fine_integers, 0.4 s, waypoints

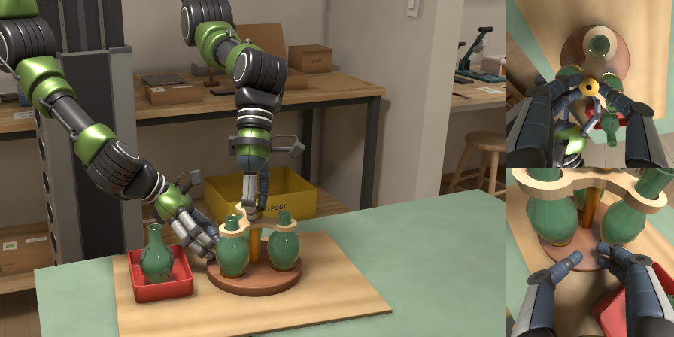R 570 29 45, 68 42 -61, 66 -71 25, 20, tips 0 -19 146, 12 18 147, -12 18 147. L 626 77 136, -8 6 -99, 75 -66 -10, 21, tips 0 20 145, 12 -19 146, -12 -18 146. Base. Camera 1417 -418 561, -79 49 -35, 53 85 1
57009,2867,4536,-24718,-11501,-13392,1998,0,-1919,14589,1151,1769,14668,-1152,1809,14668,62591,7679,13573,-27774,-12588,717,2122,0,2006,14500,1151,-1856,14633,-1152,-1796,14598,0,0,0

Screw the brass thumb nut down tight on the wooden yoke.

56858,2818,3871,-24832,-11580,-13297,2740,0,-2620,14689,1152,1803,14679,-1151,1832,14677,62571,7641,13495,-28849,-9723,586,622,0,894,14106,1151,-1152,14417,-1151,-1079,14389,0,-7,0
